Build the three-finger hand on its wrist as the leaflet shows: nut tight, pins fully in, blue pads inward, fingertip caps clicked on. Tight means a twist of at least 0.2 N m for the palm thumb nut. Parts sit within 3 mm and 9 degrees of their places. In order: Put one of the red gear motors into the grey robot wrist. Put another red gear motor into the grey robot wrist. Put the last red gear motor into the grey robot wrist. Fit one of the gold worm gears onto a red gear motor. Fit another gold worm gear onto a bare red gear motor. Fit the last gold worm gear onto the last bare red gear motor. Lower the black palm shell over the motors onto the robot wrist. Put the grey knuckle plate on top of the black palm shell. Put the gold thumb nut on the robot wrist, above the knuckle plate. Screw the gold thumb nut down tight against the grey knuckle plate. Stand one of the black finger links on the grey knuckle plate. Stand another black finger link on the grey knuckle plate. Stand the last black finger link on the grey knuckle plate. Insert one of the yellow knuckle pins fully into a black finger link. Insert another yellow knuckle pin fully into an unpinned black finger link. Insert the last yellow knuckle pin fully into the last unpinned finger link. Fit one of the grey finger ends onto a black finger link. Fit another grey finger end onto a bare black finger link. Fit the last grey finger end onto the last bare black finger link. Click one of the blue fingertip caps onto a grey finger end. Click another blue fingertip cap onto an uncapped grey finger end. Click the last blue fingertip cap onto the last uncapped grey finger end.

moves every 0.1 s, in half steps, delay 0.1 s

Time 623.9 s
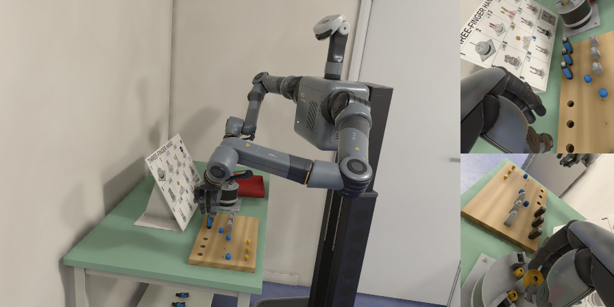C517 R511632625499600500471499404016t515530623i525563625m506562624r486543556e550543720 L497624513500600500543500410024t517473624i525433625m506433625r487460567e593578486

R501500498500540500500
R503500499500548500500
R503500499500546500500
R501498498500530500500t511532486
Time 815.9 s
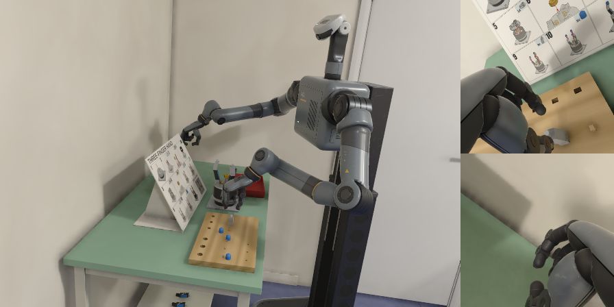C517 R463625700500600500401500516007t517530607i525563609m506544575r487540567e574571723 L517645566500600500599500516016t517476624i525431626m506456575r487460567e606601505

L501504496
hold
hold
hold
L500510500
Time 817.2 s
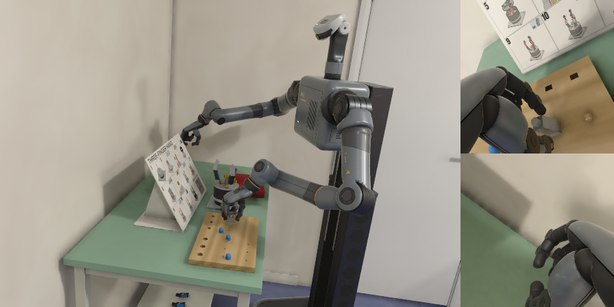C517 R463625700500600500401500516007t517530607i525563609m506544575r487540567e574571723 L518655565500600500599500517016t517476624i525431626m506456575r487460567e607602506

hold
Lt500493500i499507500
hold
Li499508500
Lt500495500i499508499
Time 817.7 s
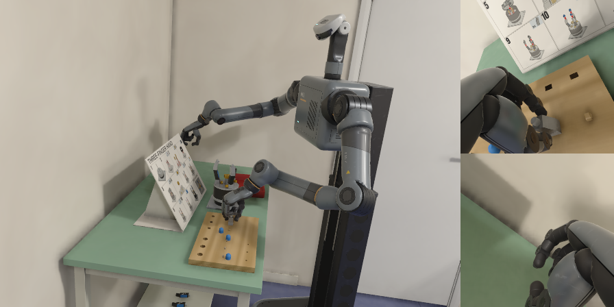C517 R463625700500600500401500516007t517530607i525563609m506544575r487540567e574571723 L518655565500600500599500517007t517470624i525438626m506456575r487460567e607602506

Lt500495500
Lt500498499
Lt501494498i499508497m500500499r500500499
Lt502489496i499513495m500500497r500500497
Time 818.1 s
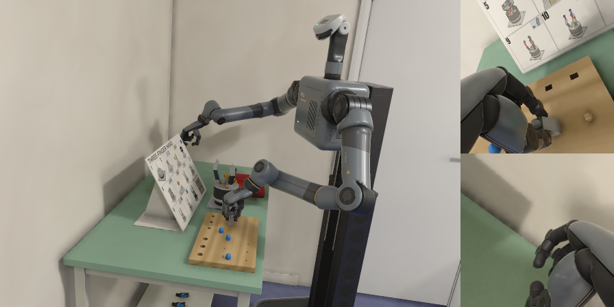C517 R463625700500600500401500516007t517530607i525563609m506544575r487540567e574571723 L517655565500600500599500517005t516469624i525440626m506456575r487460567e607602506

Lt502487496i499514495
Lm500500497r500500497
Lm500500497r500500497
Lt502489497m500500497r500500497
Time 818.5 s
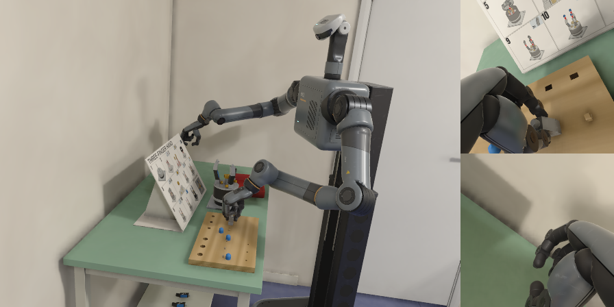C517 R463625700500600500401500516007t517530607i525563609m506544575r487540567e574571723 L517655565500600500599500517003t516468623i525441625m506456571r487460563e607602506

Lm500500497r500500497
L502496501
L502490501m500500497r500499497
L499480502
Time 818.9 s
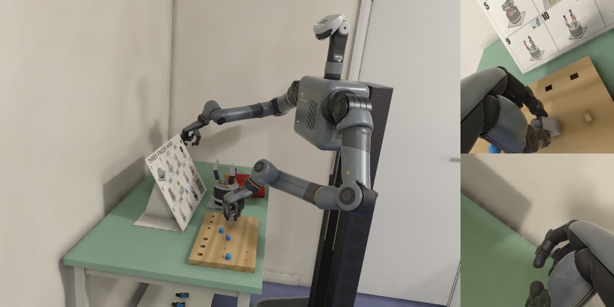C517 R463625700500600500401500516007t517530607i525563609m506544575r487540567e574571723 L517654565500600500599500517004t516468623i525441625m506456567r487459559e607602506

L499468504
L494454515500504500500m500500497r500499498
L484446528500506500500
L476440544500510500500
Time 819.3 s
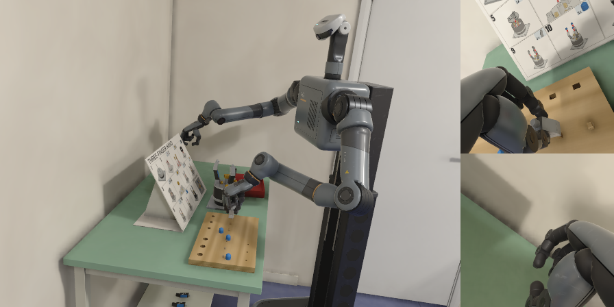C517 R463625700500600500401500516007t517530607i525563609m506544575r487540567e574571723 L516645568500600500599500515003t515468623i525441625m506456564r487458557e603602506

L467438560499514497500e431508528
L463436571499516497500e416506537
L459436576498516499500e412504547
L462436579498518499500e414502554
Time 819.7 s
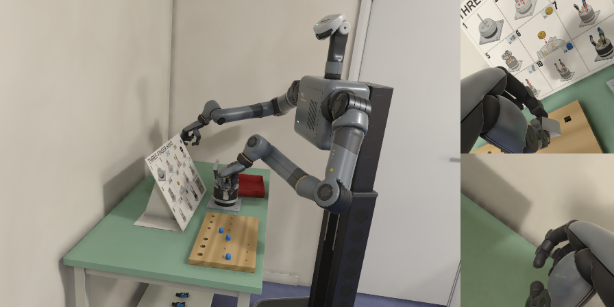C517 R463625700500600500401500516007t517530607i525563609m506544575r487540567e574571723 L508631583501600499600499504003t515468623i525441625m506456563r486458556e587604514

L466436579499518497500e418496555
L480436578499518497500e426490556
L494436579498516499500e436488556
L511438580500516500500e447488556
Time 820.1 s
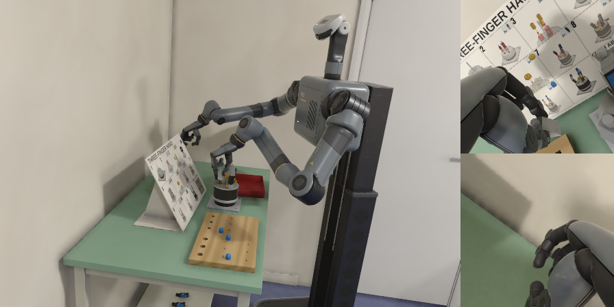C517 R463625700500600500401500516007t517530607i525563609m506544575r487540567e574571723 L504618600502600497600497491003t515468623i525441625m506456563r486458556e571602526

L528440580500518500500t504489497m500499500r500499500
L537440579498518499500e448476550
L541438581499518497500e429454538
L538444578499516497500e420436528
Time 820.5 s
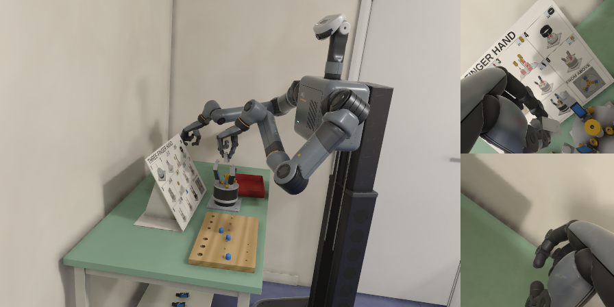C517 R463625700500600500401500516007t517530607i525563609m506544575r487540567e574571723 L511604618503600496597496478004t516468623i525441625m506455563r486457556e558596537

L536452572499516497500e423428525
L532468560499514497500e438434520
L525490545500510500500e458450513
L515516527500506500500e476468501
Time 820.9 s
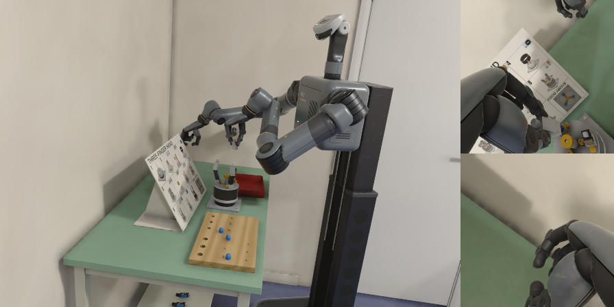C517 R463625700500600500401500516007t517530607i525563609m506544575r487540567e574571723 L517598631503600494595496468004t516468623i525441625m506455563r486457556e545583541

L506538513e486478488
L501550503e495488481
L501556498503500499500e506504481
L501552498
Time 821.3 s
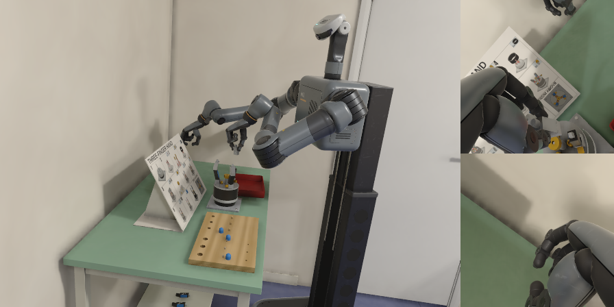C517 R463625700500600500401500516007t517530607i525563609m506544575r487540567e574571723 L518607633503600495594495467004t516468623i525441625m506455563r486457556e544580538

L500548500
L500536500
L500524500
L500514500
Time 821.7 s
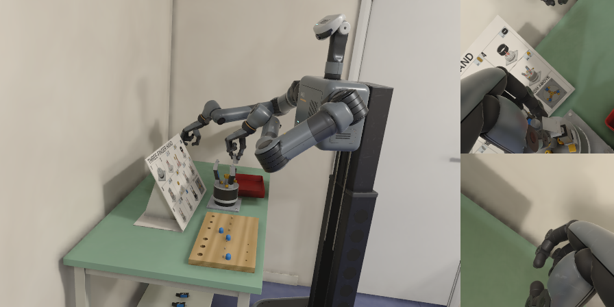C517 R463625700500600500401500516007t517530607i525563609m506544575r487540567e574571723 L518616633503600495594495467004t516468623i525441625m506455563r486457556e546583537

hold
hold
hold
L501502498502500501500
L501504498504498501500
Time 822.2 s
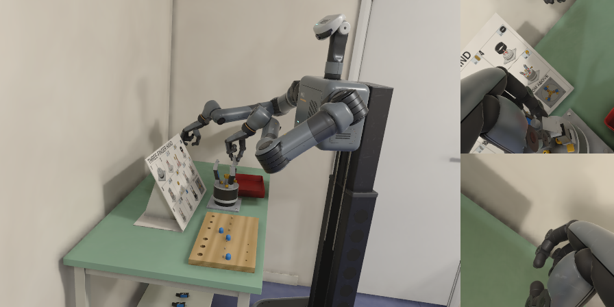C517 R463625700500600500401500516007t517530607i525563609m506544575r487540567e574571723 L518617633503600496594496467004t516468623i525441625m506455563r486457556e546583537

L499506497506496502500
L499506497506496502500
L498506499504498501500
L498506499
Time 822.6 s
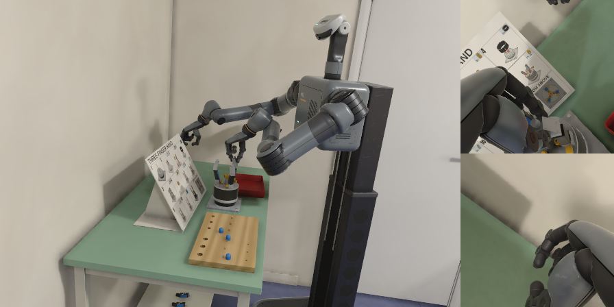C517 R463625700500600500401500516007t517530607i525563609m506544575r487540567e574571723 L518618633502600499595498469004t516468623i525441625m506455563r486457556e547585535

L498506499
L500506500
hold
hold
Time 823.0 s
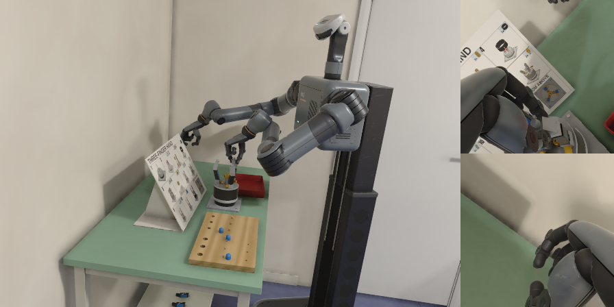C517 R463625700500600500401500516007t517530607i525563609m506544575r487540567e574571723 L517619633502600499595498469004t516468623i525441625m506455563r486457556e548585535

hold
L500504500
L500506500
L501506498
L501506498
